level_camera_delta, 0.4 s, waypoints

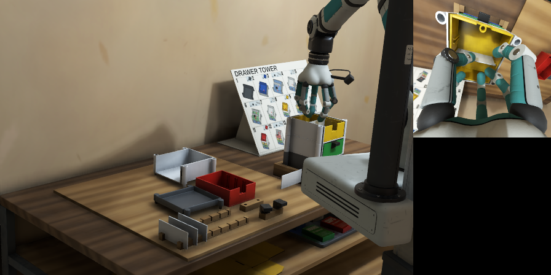R 332 449 1852, -3 100 -1, -99 -4 -12, 24, tips 0 -34 147, 43 -15 147, 9 9 144, -9 9 144, -44 -14 147. Base. Camera 1447, 1 28 96, 100 -5 0

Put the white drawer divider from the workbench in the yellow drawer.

R477474456500541498503t500513499i483506499m504508503r496508503l517506499 B500500500
